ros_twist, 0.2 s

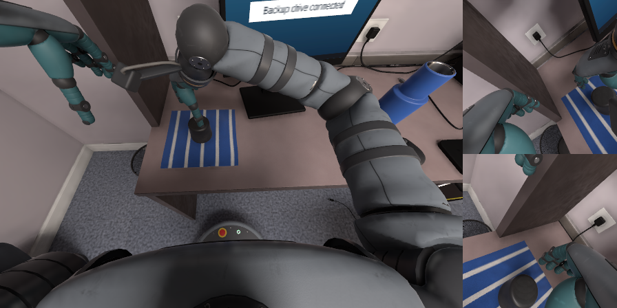R 420 90 154, 0 0 -100, 87 50 0, 89, tips 14 -5 124, 21 98 126, 4 99 126, -13 100 122, -28 99 105. L 358 217 263, 0 0 -100, -100 0 0, 96, tips 15 12 123, 21 -106 124, 4 -106 125, -13 -107 122, -28 -104 102. Camera 120 -1 444, 49 -2 -87, -4 -100 0

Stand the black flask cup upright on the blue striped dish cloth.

right_twist: {linear: {x: 0.000, y: 0.000, z: 0.000}, angular: {x: 0.00, y: 0.00, z: 0.00}}
right_gripper: {position: 0.089}
right_thumb: {thumb_x: 0.000, thumb_y: 0.000, thumb_z: 0.000}
right_index: {index_x: 0.000, index_y: 0.000, index_z: 0.000}
right_middle: {middle_x: 0.000, middle_y: 0.000, middle_z: 0.000}
right_ring: {ring_x: 0.000, ring_y: 0.000, ring_z: 0.000}
right_little: {little_x: 0.000, little_y: 0.000, little_z: 0.000}
left_twist: {linear: {x: 0.000, y: 0.000, z: 0.000}, angular: {x: 0.00, y: 0.00, z: 0.00}}
left_gripper: {position: 0.096}
left_thumb: {thumb_x: 0.000, thumb_y: 0.000, thumb_z: 0.000}
left_index: {index_x: 0.000, index_y: 0.000, index_z: 0.000}
left_middle: {middle_x: 0.000, middle_y: 0.000, middle_z: 0.000}
left_ring: {ring_x: 0.000, ring_y: 0.000, ring_z: 0.000}
left_little: {little_x: 0.000, little_y: 0.000, little_z: 0.000}
